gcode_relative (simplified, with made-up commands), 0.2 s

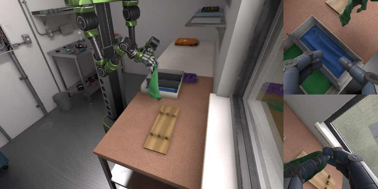R 563 -68 354, 90 28 -35, 44 -39 81, 0, tips 0 -11 141, 12 -6 143, -12 -2 145. L 423 101 209, 47 -17 -87, -47 -88 -8, 30, tips 0 24 146, 12 -23 147, -12 -23 146. Base. Camera 1183 -817 768, -59 58 -57, 73 68 -6

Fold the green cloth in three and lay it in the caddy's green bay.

T1 G91 G1 X0.0 Y0.0 Z0.0 A0.0 B0.0 C0.0 S0.4
